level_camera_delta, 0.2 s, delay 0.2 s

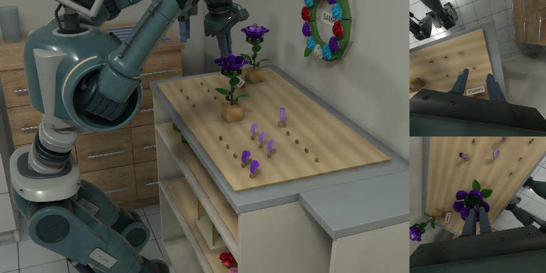R 52 484 1490, 13 98 18, -54 22 -81, 9. L -76 534 1815, 1 100 0, 19 0 98, 41. Base. Camera 713, -1 45 89, 100 2 0

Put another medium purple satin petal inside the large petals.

R499516500503500497498 L500500500 B500500500
